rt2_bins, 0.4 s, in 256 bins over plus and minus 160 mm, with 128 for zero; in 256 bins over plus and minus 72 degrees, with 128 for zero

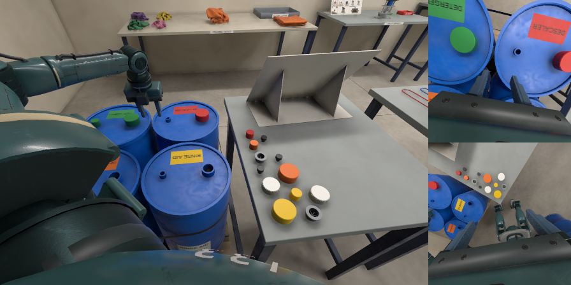R 414 46 478, 0 0 -100, 0 -100 0, 110. L 392 603 88, 11 11 -99, 70 -72 0, 48. Base. Head 40 44. Camera 92 53 501, 55 46 -69, 64 -77 0

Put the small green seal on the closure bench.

0 128 128 128 128 128 128 0 87 192 128 131 125 129 145 128 128 128 128 128
